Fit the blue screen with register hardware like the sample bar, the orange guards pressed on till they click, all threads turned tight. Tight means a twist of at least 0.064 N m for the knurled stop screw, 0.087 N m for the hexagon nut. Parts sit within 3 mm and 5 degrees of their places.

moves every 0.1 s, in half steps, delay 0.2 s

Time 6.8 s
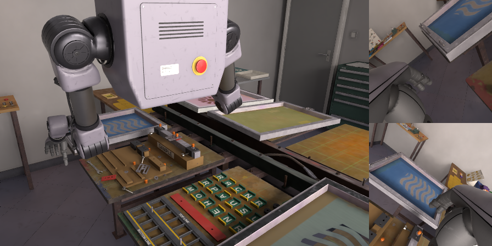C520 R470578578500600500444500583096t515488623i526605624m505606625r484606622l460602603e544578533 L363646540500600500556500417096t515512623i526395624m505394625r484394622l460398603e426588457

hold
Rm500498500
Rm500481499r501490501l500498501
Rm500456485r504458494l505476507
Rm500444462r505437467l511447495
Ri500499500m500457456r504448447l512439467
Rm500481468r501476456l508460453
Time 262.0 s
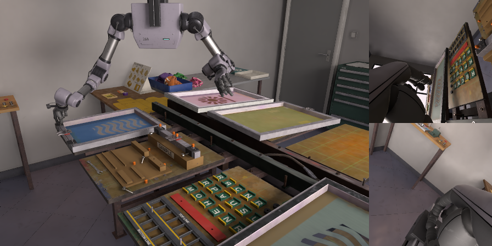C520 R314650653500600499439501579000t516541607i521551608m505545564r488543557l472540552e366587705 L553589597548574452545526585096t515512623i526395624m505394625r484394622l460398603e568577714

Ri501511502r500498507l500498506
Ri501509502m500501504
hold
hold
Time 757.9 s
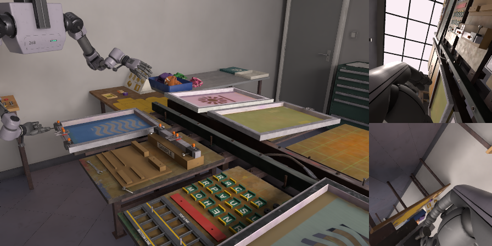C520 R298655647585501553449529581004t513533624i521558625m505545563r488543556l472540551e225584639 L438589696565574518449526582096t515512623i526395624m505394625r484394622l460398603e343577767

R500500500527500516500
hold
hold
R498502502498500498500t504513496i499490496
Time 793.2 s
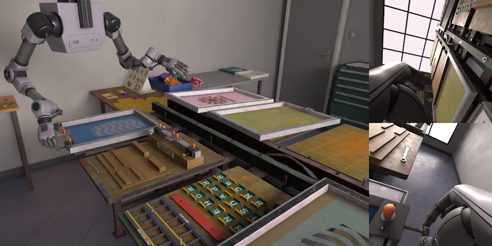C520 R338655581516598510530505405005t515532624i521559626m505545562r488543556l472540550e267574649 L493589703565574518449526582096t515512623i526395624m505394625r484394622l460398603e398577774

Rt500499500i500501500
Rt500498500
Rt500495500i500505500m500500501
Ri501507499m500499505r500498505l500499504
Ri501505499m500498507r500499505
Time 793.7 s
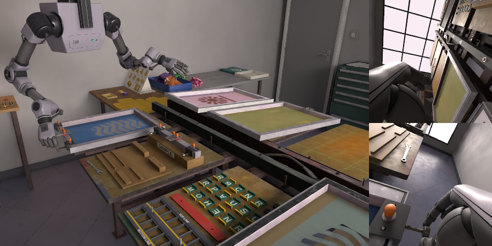C520 R338655581516598510530505405008t515530624i522561626m505545562r488543556l472540550e267574649 L493589703565574518449526582096t515512623i526395624m505394625r484394622l460398603e398577774

Rt500499500i500502500m500498508r500499505l500499504
Rm500500506r500499505l500499504
Rm500501505r500499505l500499504
R500492500r500499504l500499504
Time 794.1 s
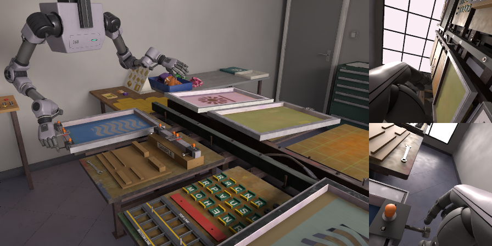C520 R338655581516598510530505405014t514526624i522567625m505543569r488542560l472539554e267574649 L493589703565574518449526582096t515512623i526395624m505394625r484394622l460398603e398577774

R500478500l500499503
R498462500
R498452500
R500452500
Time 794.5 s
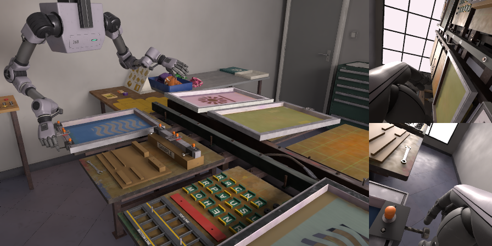C520 R338653581516598510530505405014t514526624i522566626m505544574r489540565l473538559e266574649 L493589703565574518449526582096t515512623i526395624m505394625r484394622l460398603e398577774

R502462500
R500474500
hold
hold
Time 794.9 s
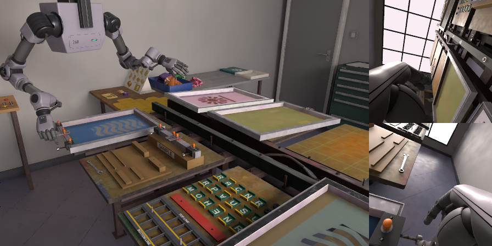C520 R338644581516598510530505405014t514526624i522566626m505544574r489540566l473538560e262570648 L493589703565574518449526582096t515512623i526395624m505394625r484394622l460398603e398577774

hold
B502497500
B505490500
B510479500
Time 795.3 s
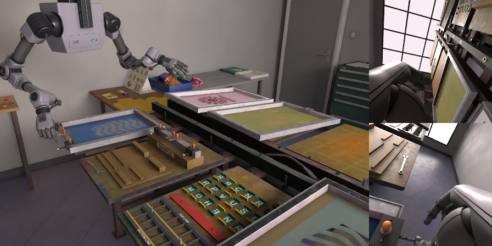C520 R338642581516598510530505405014t514526624i522566626m505544574r489540566l473538560e261570648 L493589703565574518449526582096t515512623i526395624m505394625r484394622l460398603e398577774

B516467500
B521457500
B524449500
B527443500
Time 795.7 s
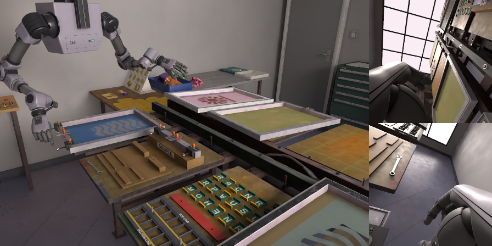C520 R336642570516598510530505405014t514526624i522566626m505544574r489540566l473538560e260570639 L491589692565574518449526582096t515512623i526395624m505394625r484394622l460398603e397577765

B529439500
B529439500
B529439500
B526444500
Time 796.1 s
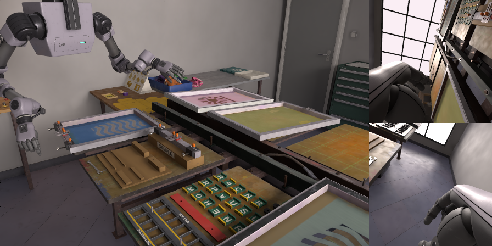C520 R332642545516598510530505405014t514526624i522566626m505544574r489540566l473538560e255570615 L486589666565574518449526582096t515512623i526395624m505394625r484394622l460398603e392577741

B524449500
B520457500
B516466500
B511477500
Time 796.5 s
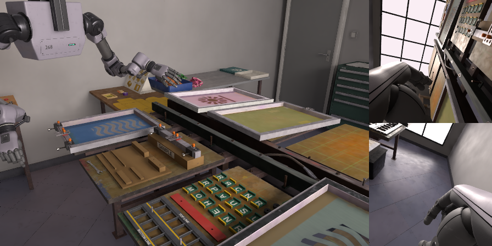C520 R327642519516598510530505405014t514526624i522566626m505544574r489540566l473538560e250570589 L482589641565574518449526582096t515512623i526395624m505394625r484394622l460398603e387577715

B506489500
hold
hold
hold
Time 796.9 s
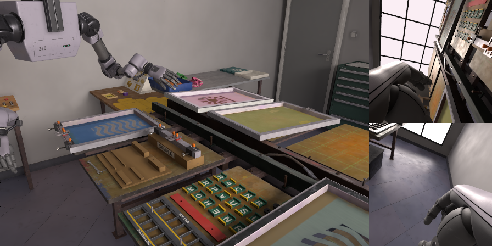C520 R325642510516598510530505405014t514526624i522566626m505544574r489540566l473538560e248570577 L480589632565574518449526582096t515512623i526395624m505394625r484394622l460398603e385577703

hold
hold
R501504514510488501500i500499500
R503508530520476500500t501502500i500498500
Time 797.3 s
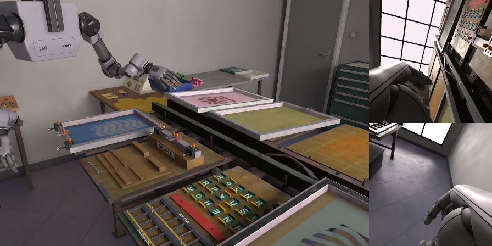C520 R325642511516598510530505405014t514526624i522566626m505544574r489540566l473538560e248570578 L480589633565574518449526582096t515512623i526395624m505394625r484394622l460398603e385577704

R506512547532460499500t501507499i499492498m500500499r500500499l500500499
R507516561541450496500t501501500i500499500m500500501r500500501
R508518569545442492500i500502500l500499500
R507520573547440488500t500497501m500500501l500500501
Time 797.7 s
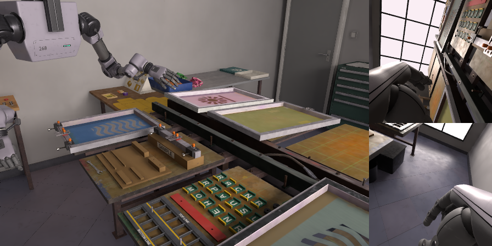C520 R326644519512595529549520415008t515529624i522562625m505544574r489540565l473538559e245568572 L480589633565574518449526582096t515512623i526395624m505394625r484394622l460398603e385577704

R509522579554442481500
R508524583557450473500
R506526587562466463500
R504526585562484457500
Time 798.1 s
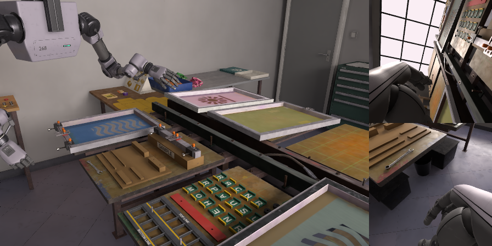C520 R327648536503578562580536451013t515527625i522565625m505544575r489540566l473538560e243566556 L480589633565574518449526582096t515512623i526395624m505394625r484394622l460398603e385577703

R501526580560508453500
R501524576557528453500l500500499
R497522574550546458500
R498522568541558466500
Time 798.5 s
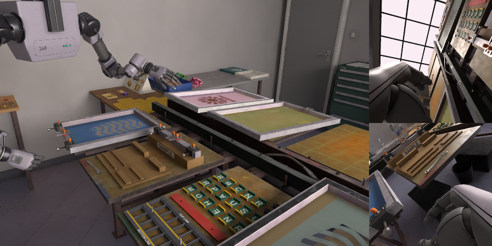C520 R329652554517544588592525469013t515527625i522566625m505544575r489540566l473538560e248570551 L480589632565574518449526582096t515512623i526395624m505394625r484394622l460398603e385577703

R494522566534566475500
R496518564528570480500
R497516558521568486500
R499512550517560491500
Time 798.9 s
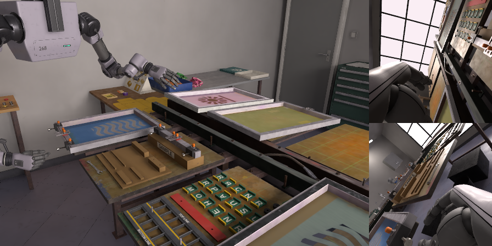C520 R330655568560511580578517439013t515527625i522566625m505544575r489540566l473538559e252576563 L480589633565574518449526582096t515512623i526395624m505394625r484394622l460398603e385577703

R511508537511538495500
R520504528506518499500
R519500514
R508500505500500500500
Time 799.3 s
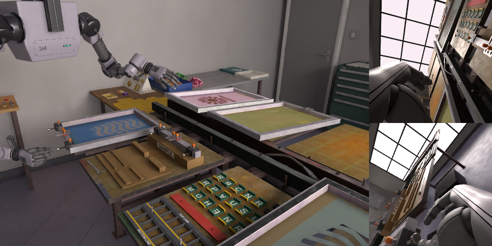C520 R331657576584500554553520418013t515527625i522566625m505544575r489540566l473538559e257577578 L480589633565574518449526582096t515512623i526395624m505394625r484394622l460398603e385577703

R500500500
hold
hold
hold
hold
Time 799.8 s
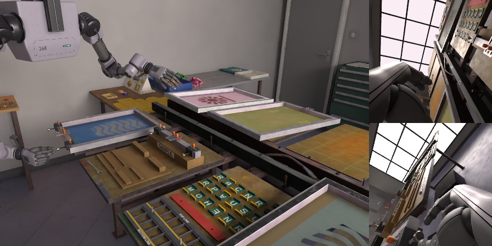C520 R333657577585500553552521417013t515527625i522566625m505544575r489540566l473538559e259578580 L480589633565574518449526582096t515512623i526395624m505394625r484394622l460398603e385577703

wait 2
R507500507473500484500
R517500512447500465500
R527498512434502458500
R523498510439500462500
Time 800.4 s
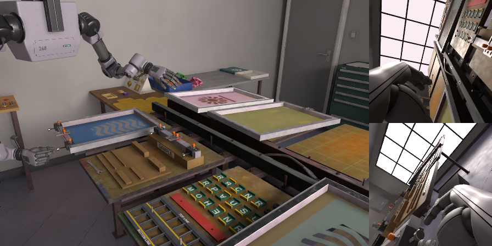C520 R334657578585500553553507416013t515527625i522566625m505544575r489540566l473538559e261579579 L480589633565574518449526582096t515512623i526395624m505394625r484394622l460398603e385577703

R511500507460500474500
R506500503
hold
hold
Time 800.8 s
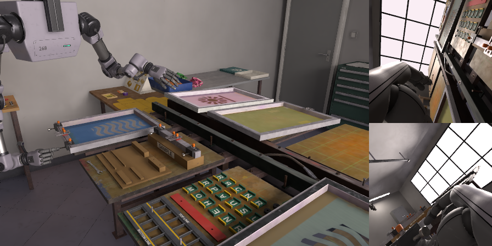C520 R338657580585500552549466420013t515527625i522566625m505544575r489540566l473538559e277589572 L480589632565574518449526582096t515512623i526395624m505394625r484394622l460398603e385577703

Rt500503500i500499500
Rt500506500i500496500
R498500500502498502500
R498500500504498502500t500506500i500496500
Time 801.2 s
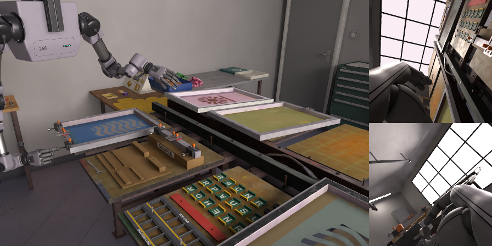C520 R338657580585500553550466420011t515528625i522565625m505544575r489540566l473538559e278590571 L480589633565574518449526582096t515512623i526395624m505394625r484394622l460398603e385577703

R500500500508500505500t500505500i500496500
R502500500515500509500t500500499i500496500
R500500502540500526500t500503499i500499500
R500502502566500542500t501509497i500495498m500500498r500500499
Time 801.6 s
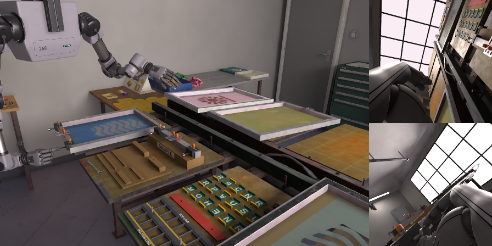C520 R338657580585500553551470419005t515533625i522561626m505544575r489540566l473538559e276589572 L480589633565574518449526582096t515512623i526395624m505394625r484394622l460398603e385577703

R497500506578500549500t502515496i499490496m500500497r500500497l500500497
R498500504574500549500t503516495i499486494m500500497
R498500502568500544500t503514496m500500497r500500497
R500500502561502540500m500500497r500500497l500500498
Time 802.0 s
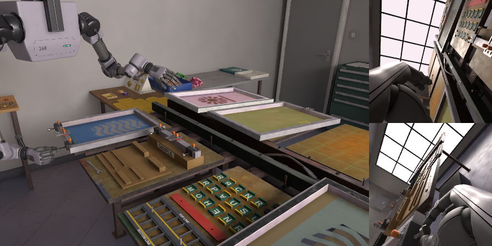C520 R337657581584499554553523418002t514535624i522561625m505544572r489540565l473538558e262580581 L480589633565574518449526582096t515512623i526395624m505394625r484394622l460398603e385577704

R500500502555502535500m500500497l500500498
R500500502553502535500i499487495m500500497r500500497l500500498
R500500502553500535500
R500500502557500537500m500500497r500501497l500501498
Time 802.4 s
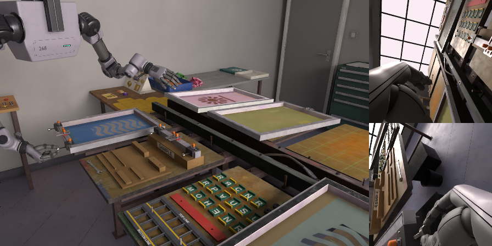C520 R337657581584499554540567438002t514535624i522560625m505544569r489540561l473538555e254571588 L480589633565574518449526582096t515512623i526395624m505394625r484394622l460398603e385577704

R500500502561500540500
R500500502566500542500m500500497r500501497l500501498
R500500502578500549500
R500500502587500556500
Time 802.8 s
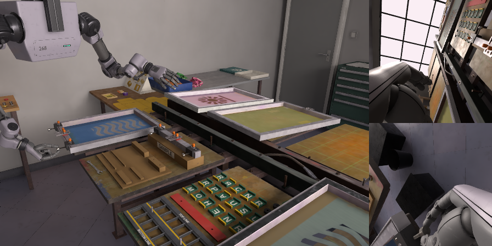C520 R337656581584499554519594471002t514535624i522560625m505544566r488541558l473539553e253567594 L480589633565574518449526582096t515512623i526395624m505394625r484394622l460398603e385577703

R500500502593500561500t504514495m500501498r500501499l500501499
R500500502597498561500
R500500502597498559500
R500500502597498561500
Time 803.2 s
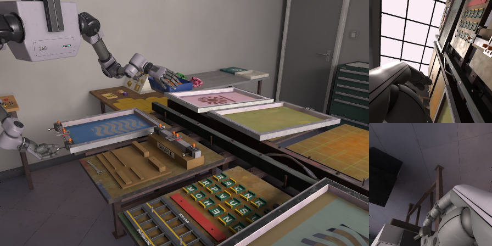C520 R337656582585500552481593532003t513534624i522559625m505544563r488542556l472539552e256572590 L480589632565574518449526582096t515512623i526395624m505394625r484394622l460398603e385577703

R500500502599498561500t506516495i499489496
R500498500599496561500
R500498500601498561500
R500500500595498557500
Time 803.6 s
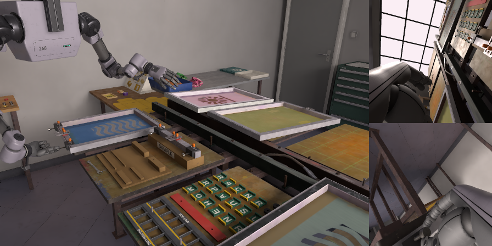C520 R337655581586501552452539579004t512533624i521558624m505545563r488543556l472540551e264582576 L480589632565574518449526582096t515512623i526395624m505394625r484394622l460398603e385577703

R500500500565498538500
R500500502529498515500
hold
hold
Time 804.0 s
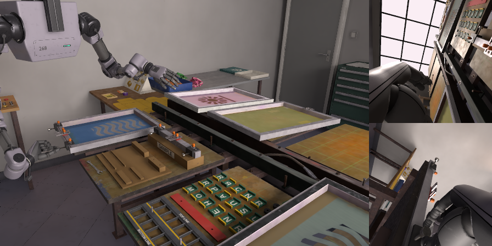C520 R338655581585501553449477583003t513533624i521558625m505545563r488543556l472540551e277590564 L480589632565574518449526582096t515512623i526395624m505394625r484394622l460398603e385577703

R498500504498500498500t506513497i499491497
R498500504491500493500t503505499i500497499
R496502504458500474500t500499500i500501500
R497504506424500453500
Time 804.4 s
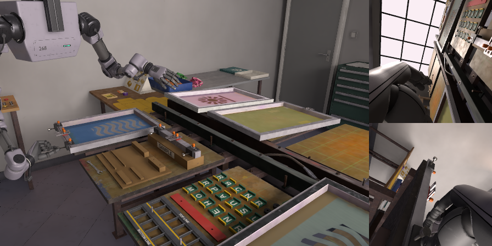C520 R338655581585501553448478583004t513533624i521558625m505545563r488543556l472540551e278590564 L480589632565574518449526582096t515512623i526395624m505394625r484394622l460398603e385577703

R497502506407500439500i500501500
R498500504403500437500t500501499
R498502504401500437500t500500499i500503500
R498502504401500437500t500499499i500502500
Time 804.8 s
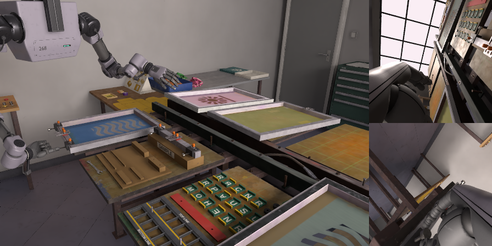C520 R337656581585500553451538578007t513530625i522560625m505545563r488543556l472540551e268585572 L480589632565574518449526582096t515512623i526395624m505394625r484394622l460398603e386577704

R500502502401500437500
R500502500401500437500
R500504500403500439500t501499500i500501500m500499504r500499503l500499503
R500504500407502441500i500502501m500498507r500499505l500499504
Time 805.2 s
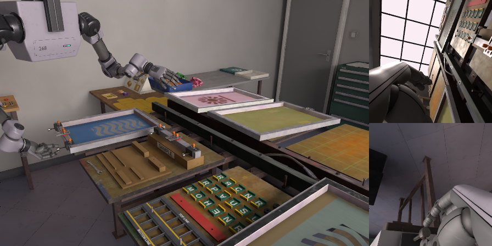C520 R337656581585500553481594530009t513529624i522562625m505545563r488543556l472540551e258575587 L480589633565574518449526582096t515512623i526395624m505394625r484394622l460398603e386577704

R500504500418502448500t502499501m500498508r500499505l500499505
R498504500430502455500m500500506r500499506l500499505
R498504500437500460500i500501500m500501505r500499505l500499504
R498502500441500464500r500499504
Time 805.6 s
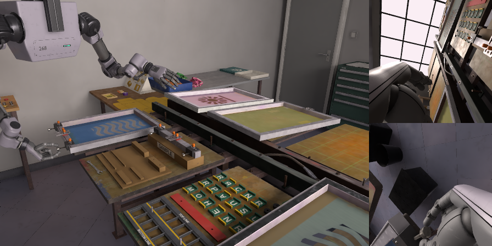C520 R338657581584499554520593470010t514528624i522564626m505543570r488541561l473539556e254568595 L480589633565574518449526582096t515512623i526395624m505394625r484394622l460398603e385577704

R500502498441502464500
R500502498441502463500l500500501
R500500496437500460500
R503500494424500453500
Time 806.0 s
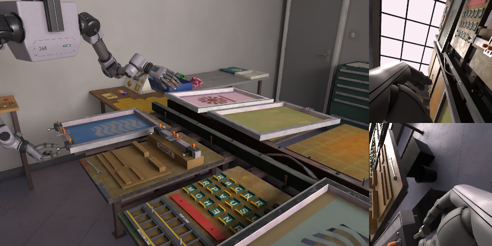C520 R337657581585500553541565436011t515528625i522564626m505544574r489540565l473538559e253569590 L480589633565574518449526582096t515512623i526395624m505394625r484394622l460398603e385577703

R503500494415500446500
R504498496413500444500
R502496498415500446500
R502496498439500460500
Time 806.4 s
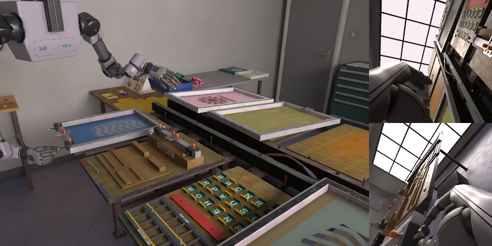C520 R337657581584500554553507416011t515528625i522564626m505544574r489540566l473538560e262579582 L480589633565574518449526582096t515512623i526395624m505394625r484394622l460398603e385577703

R502498500470500479500
R500500502493498493500
hold
Rt500501500i500499500
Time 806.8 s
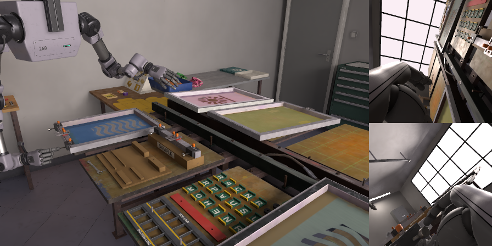C520 R338657580585500553550466420011t515528625i522564626m505544574r489540566l473538560e277589572 L480589632565574518449526582096t515512623i526395624m505394625r484394622l460398603e385577703

Rt500505500i499496500
R500500502502498500500t500506500i499495500
Rt500506500i499495500
R500500500502498502500t500505500
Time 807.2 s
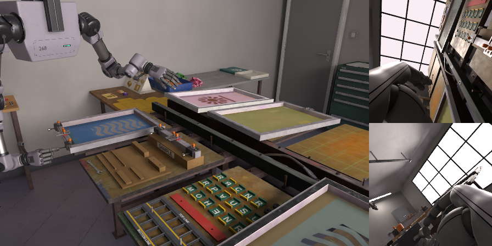C520 R338657580585500553550466421008t515530625i522562626m505544574r489540566l473538560e277590571 L480589633565574518449526582096t515512623i526395624m505394625r484394622l460398603e385577703

R500500500506500505500t501504499i500495499
R500500500510500505500t501509497i499490496m500500498r500500498l500500498
R502500502530500519500t502514495i499485494m500500497r500500497
R500502502557500537500t502514495m500500497l500500497
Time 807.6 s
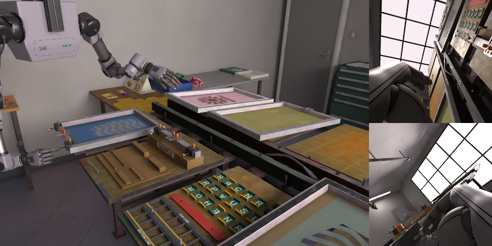C520 R338657580584500554551469420004t515533625i522561626m505544574r489540566l473538560e276589572 L480589633565574518449526582096t515512623i526395624m505394625r484394622l460398603e385577703

R496502504574500549500t502513496i499490496m500500497r500500497
R498502504576502549500t503510497i499490497m500500497r500500497l500500498
R498500504572500547500t503511497i499488496m500500497l500500498
R498500504564500542500t503513496i499487495m500500497r500500497l500500498
